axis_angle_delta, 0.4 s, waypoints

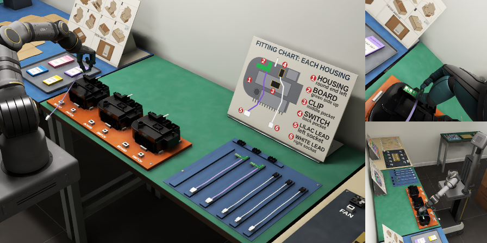R 531 351 120, 0 0 -100, 99 -13 0, 6, tips 13 24 104, 15 48 106, 6 37 54. Base. Camera -485 -1240 1079, 58 61 -55, 72 -69 -1

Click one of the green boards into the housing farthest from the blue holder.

position: 0.6 -0.1 -1.1; rotation: 0.59 -0.81 0.04 0.4; gripper: 0.0; thumb: 0.1 1.2 -0.4; index: 0.1 -1.3 -0.5; middle: 0.0 -0.1 0.1
base: 0.0 0.0 0.0
